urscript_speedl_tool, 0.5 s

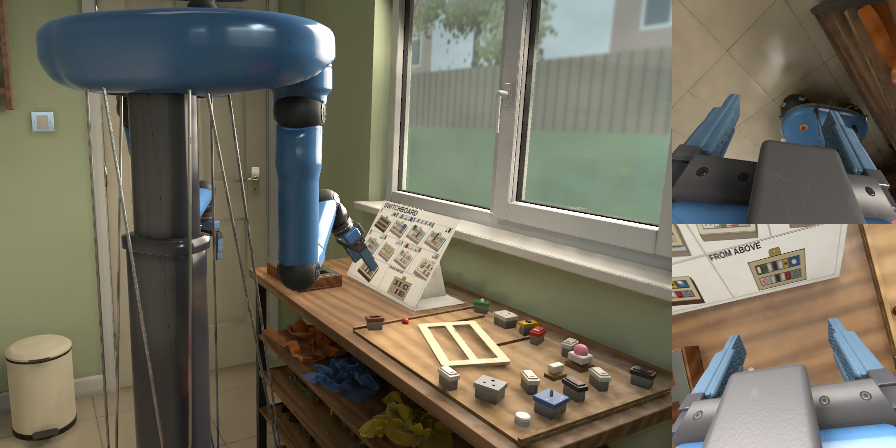R 92 411 1595, 52 82 24, 42 0 -91, 94. L -446 471 1877, 0 100 0, 93 0 -36, 94. Base. Camera 548, 0 18 98, 100 -2 0

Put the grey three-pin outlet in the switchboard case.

speedl(in_tool([0.073, 0.162, 0.053, -0.02, -0.17, 0.29]), a=5) # right
rq_move(100) # right
speedl(in_tool([0.000, 0.000, 0.000, 0.00, 0.00, 0.00]), a=5) # left
rq_move(0) # left
set_base([0.000, 0.000, 0.000])
